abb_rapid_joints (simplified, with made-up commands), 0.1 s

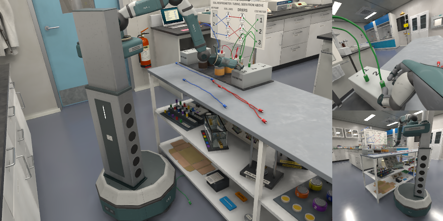R joints 57 67 96 -46 65, 461 -544 912, 78 -20 -59, -22 -97 4, 12, tips 18 28 106, 18 66 107, 6 44 72. Torso joints 762. Base. Camera -1040 -1137 1437, 71 55 -44, 58 -81 -8
MoveAbsJ [56.7,66.6,96.3,-46.5,64.8], v10, fine, tool0;
g_MoveTo 12.1;
Set_thumb [18.5,27.8,106.3];
Set_index [17.6,66.1,107.3];
Set_middle [6.2,43.5,72.5];
Set_torso [762.4];
Set_base [0.0,0.0,0.0];

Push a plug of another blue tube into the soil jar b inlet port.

MoveAbsJ [57.4,61.5,104.7,-48.6,61.9], v400, fine, tool0;
g_MoveTo 11.9;
Set_thumb [17.7,27.7,106.5];
Set_index [17.6,66.2,107.2];
Set_middle [6.2,43.8,73.7];
